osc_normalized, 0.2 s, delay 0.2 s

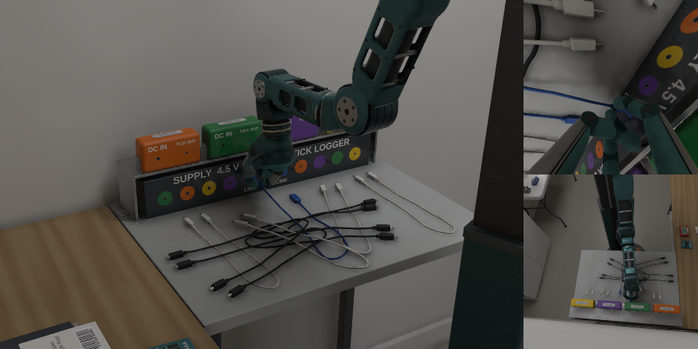R 491 -105 869, 43 -17 -89, 82 -35 46, 21, tips 0 29 106, 12 7 153, -12 7 153. Base. Camera -411 1004 1563, 57 -70 -43, -77 -63 0

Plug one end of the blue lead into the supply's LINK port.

[0.025, -0.005, 0.007, 0.000, 0.000, 0.000, 0.92, 0.000, 0.000, 0.000, 0.000, 0.000, 0.000, 0.000, 0.000, 0.000, 0.000, 0.000, 0.000]
